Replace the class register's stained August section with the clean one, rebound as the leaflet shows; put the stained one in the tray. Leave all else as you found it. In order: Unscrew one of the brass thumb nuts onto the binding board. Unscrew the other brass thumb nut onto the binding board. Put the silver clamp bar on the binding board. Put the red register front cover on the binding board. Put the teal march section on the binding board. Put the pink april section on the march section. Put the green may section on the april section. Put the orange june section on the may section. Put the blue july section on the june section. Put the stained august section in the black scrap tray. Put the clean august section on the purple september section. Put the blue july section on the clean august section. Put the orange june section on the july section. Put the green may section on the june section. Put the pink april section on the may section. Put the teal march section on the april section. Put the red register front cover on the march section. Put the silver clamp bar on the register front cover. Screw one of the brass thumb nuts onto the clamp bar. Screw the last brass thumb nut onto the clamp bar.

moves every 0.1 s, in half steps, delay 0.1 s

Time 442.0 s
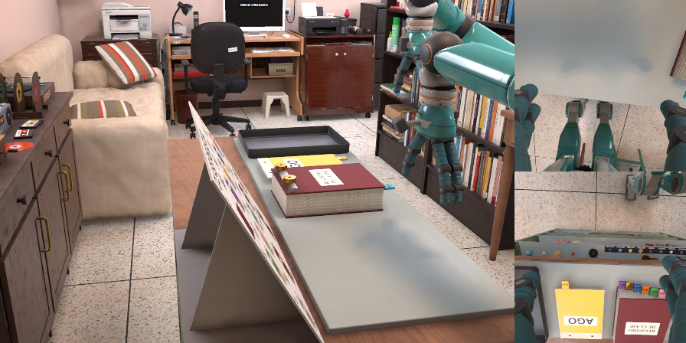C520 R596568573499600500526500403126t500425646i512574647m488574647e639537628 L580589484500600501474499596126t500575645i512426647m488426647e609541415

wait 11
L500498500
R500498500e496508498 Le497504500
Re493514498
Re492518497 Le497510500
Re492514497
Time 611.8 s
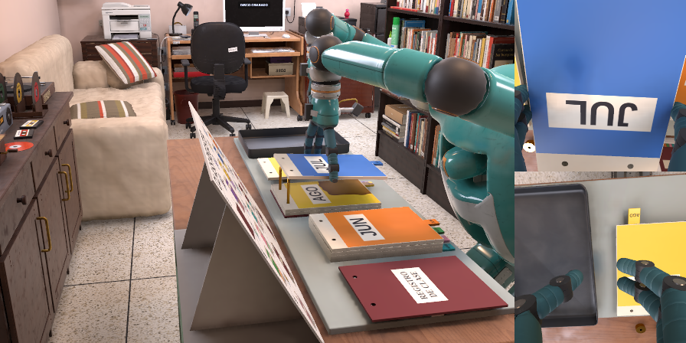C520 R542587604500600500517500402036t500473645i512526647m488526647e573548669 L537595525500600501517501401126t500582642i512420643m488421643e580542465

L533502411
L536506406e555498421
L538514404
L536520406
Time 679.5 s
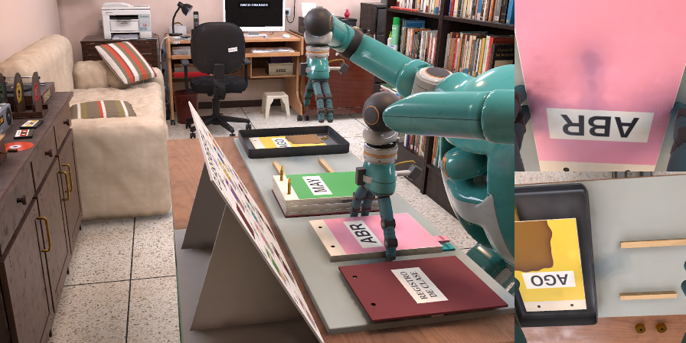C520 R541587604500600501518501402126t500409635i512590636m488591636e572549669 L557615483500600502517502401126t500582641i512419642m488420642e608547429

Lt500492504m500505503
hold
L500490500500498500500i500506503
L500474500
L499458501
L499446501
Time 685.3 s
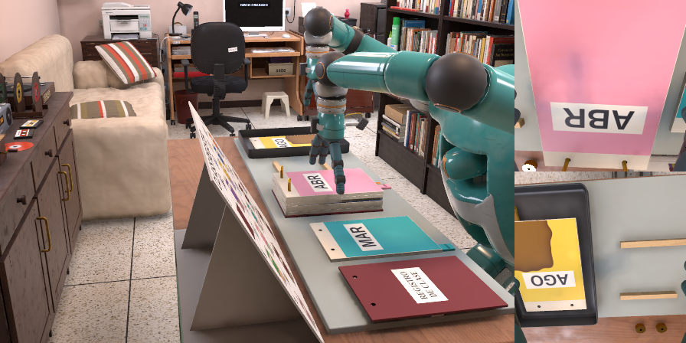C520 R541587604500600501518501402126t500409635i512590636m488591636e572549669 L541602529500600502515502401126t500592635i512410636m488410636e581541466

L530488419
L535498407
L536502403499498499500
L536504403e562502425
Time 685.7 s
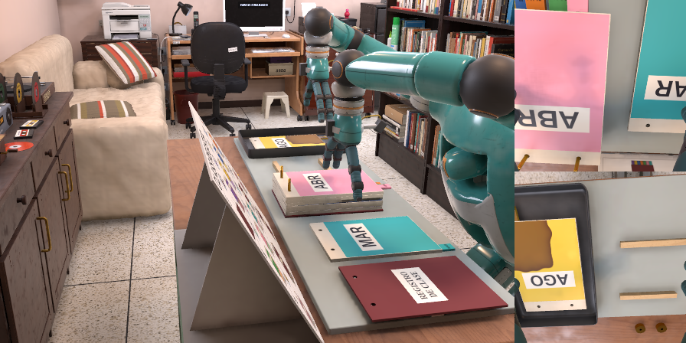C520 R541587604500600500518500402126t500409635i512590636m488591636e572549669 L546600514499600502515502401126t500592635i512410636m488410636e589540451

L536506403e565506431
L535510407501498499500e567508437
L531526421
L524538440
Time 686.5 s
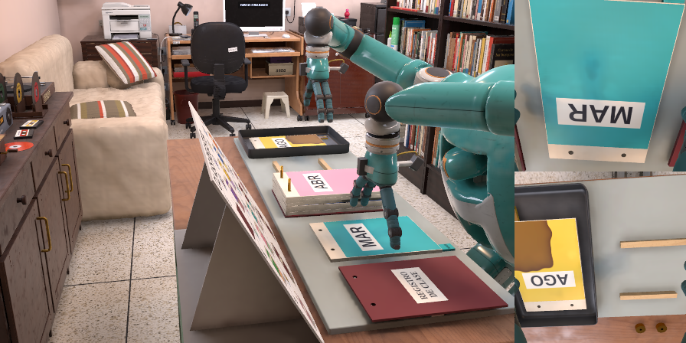C520 R541587604500600501518501402126t500409635i512590636m488591636e572549669 L557611484500600502517502402126t500592635i512410636m488410636e609545429

hold
hold
L497512500
L497524500
L499528499
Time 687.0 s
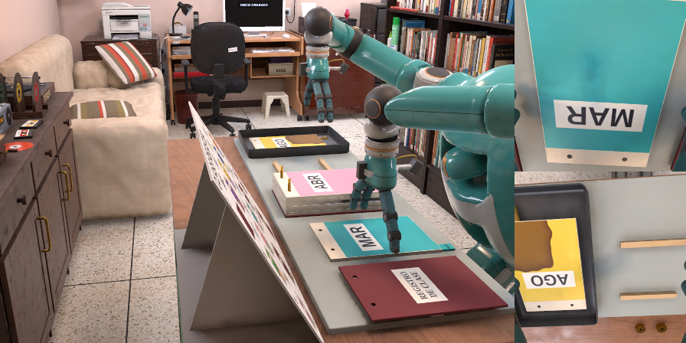C520 R541587604500600501518501402126t500409635i512590636m488591636e572549669 L557613484500600502517502402126t500592635i512410636m488410636e609546429

L500524500
hold
L500504500
hold
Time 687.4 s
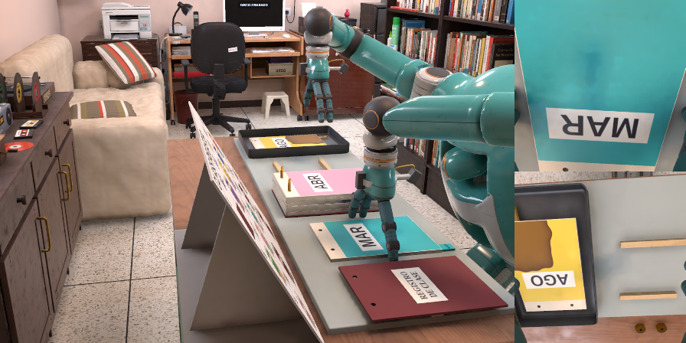C520 R541587604500600501518501402126t500409635i512590636m488591636e572549669 L557617484500600502517502402126t500592635i512410636m488410636e608548429

hold
Lt500494504i500504503m500503502
Lt500486509i500512508m500510508
Li500512508m500510508
L499500501500500500500t500487508i500512507m500511507
Lt500496502i500502501m500503501
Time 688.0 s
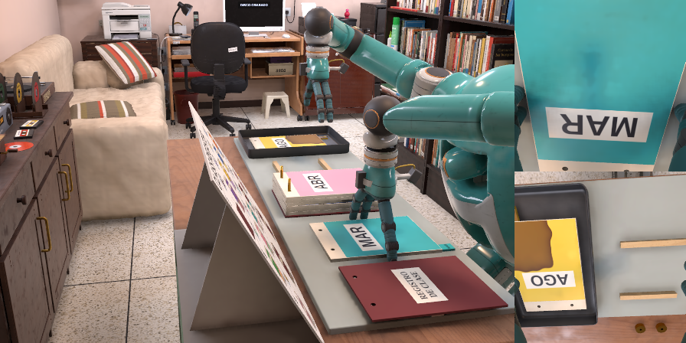C520 R541587604500600501518501402126t500409635i512590636m488591636e572549669 L557616483500600502517502402126t500586640i512417641m488416641e608547429

L500506500t500493503i500505502m500505502
Lt500490504i500507503m500506503
hold
Lt500491504
Lm500507503
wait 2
L500506500
L500494500
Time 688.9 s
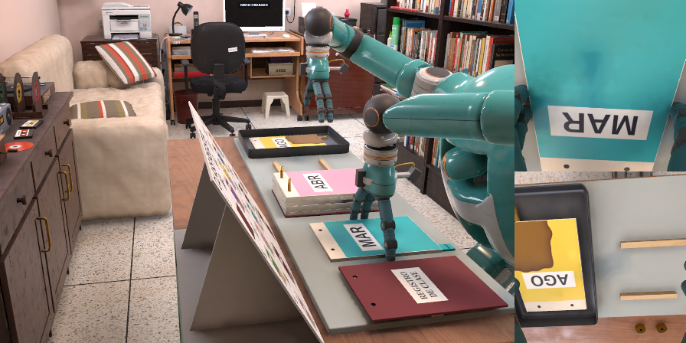C520 R541587604500600501518501402126t500409635i512590636m488591636e572549669 L557616484500600502517502402126t500582641i512420643m488420643e608547429

L500478500
L500462500500500500500
L500452500
L500448500
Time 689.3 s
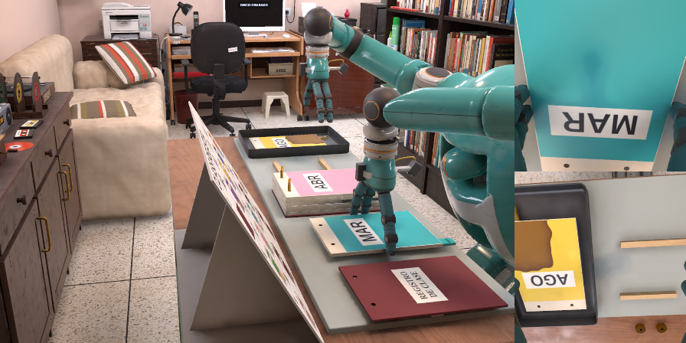C520 R541587604500600501518501402126t500409635i512590636m488591636e572549669 L557611483500600502517502402126t500581642i512420643m488420643e609546429

L500450503
L499450523e493472517
L500454548
L502468577
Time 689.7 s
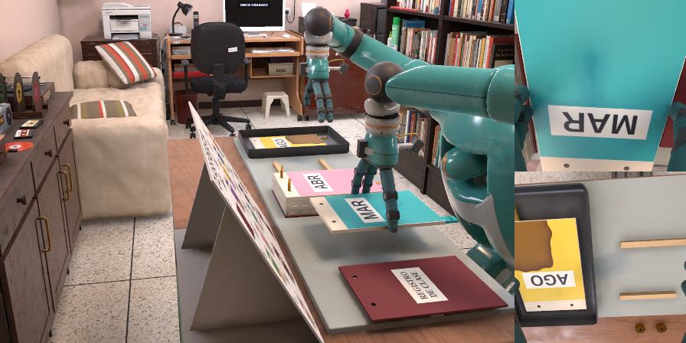C520 R541587604500600501518501402126t500409635i512590636m488591636e572549669 L557600485500600502517502401126t500581642i512420643m488420643e609541431

L502482595
L502490603500502500500
L502494603
L504496604e450480570
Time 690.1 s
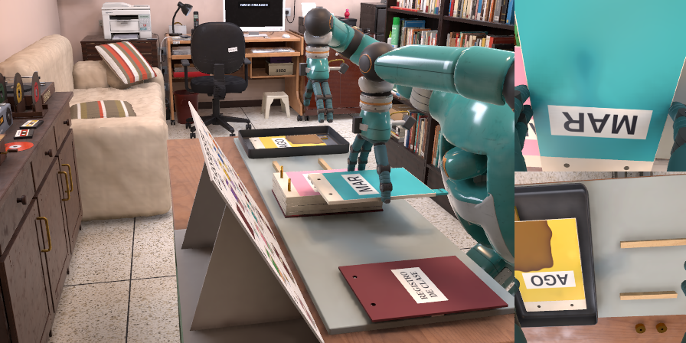C520 R541587604500600501518501402126t500409635i512590636m488591636e572549669 L558595505500600501517501401126t500581642i512420643m488420643e599537442

L503494602e455480573
L496496595e459486572
L489498577501502501500
L479500543
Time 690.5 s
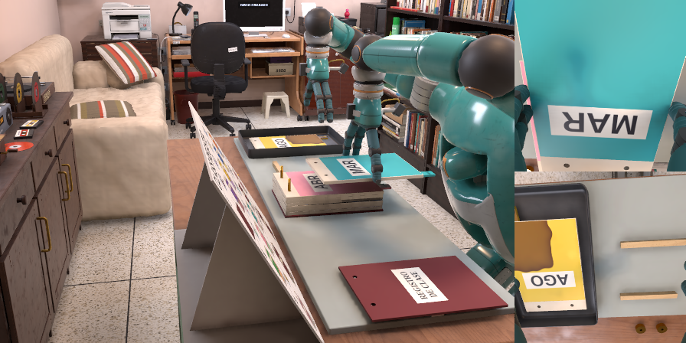C520 R541587604500600501518501402126t500409635i512590636m488591636e572549669 L558595527500600501516501401126t500581642i512420643m488420643e588533458

L473502511
L479502497
hold
hold
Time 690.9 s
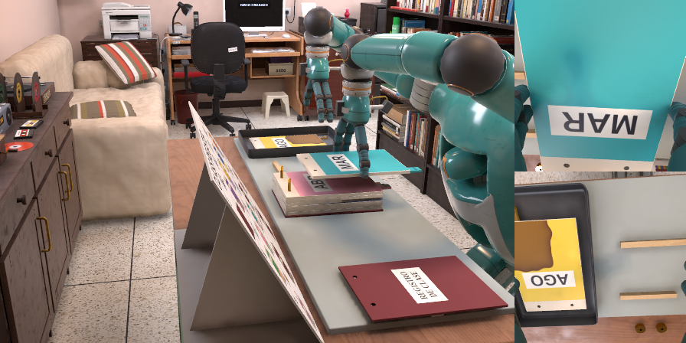C520 R541587604500600501518501402126t500409635i512590636m488591636e572549669 L554595532500600502516502401126t500581642i512420643m488420643e585534464

hold
L486500496t500492504i500507503m500505502
L469502496
L455502492
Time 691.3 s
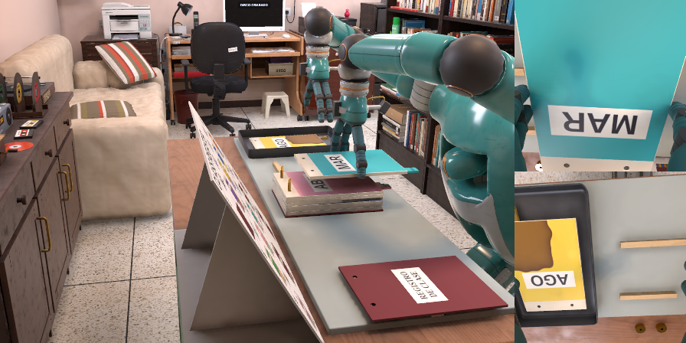C520 R541587604500600501518501402126t500409635i512590636m488591636e572549669 L551595532500600502516502401126t500581642i512420643m488420643e585534464

L448502490
L456502493
L469502496
L483504496
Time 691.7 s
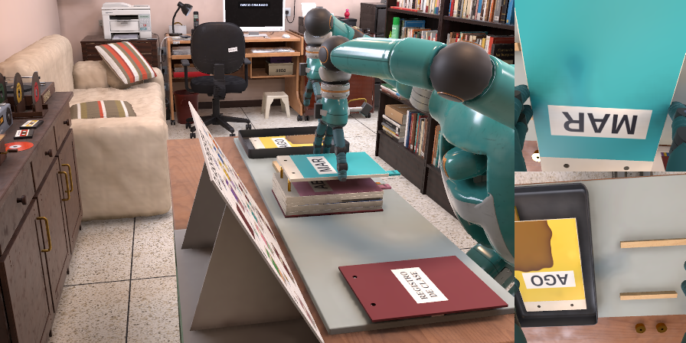C520 R541587604500600501518501402126t500409635i512590636m488591636e572549669 L542596530500600502515502401126t500581642i512420643m488420643e582537467

L494506500
L500508500
L501508501
hold
